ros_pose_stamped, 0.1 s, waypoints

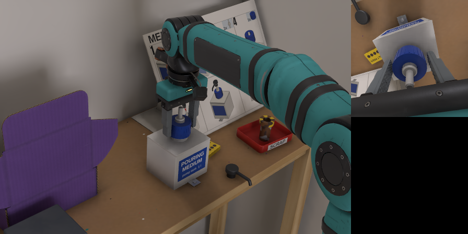R 626 -306 932, 0 0 -100, 26 97 0, 62. Camera 20 561 1639, 49 -68 -54, -79 -61 5
pose: {position: {x: 0.6265, y: -0.3056, z: 0.9316}, orientation: {x: -0.130, y: -0.992, z: 0.000, w: 0.001}}
gripper: {position: 0.0621}

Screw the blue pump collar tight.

pose: {position: {x: 0.6263, y: -0.3053, z: 0.9308}, orientation: {x: 0.364, y: -0.932, z: 0.000, w: 0.000}}
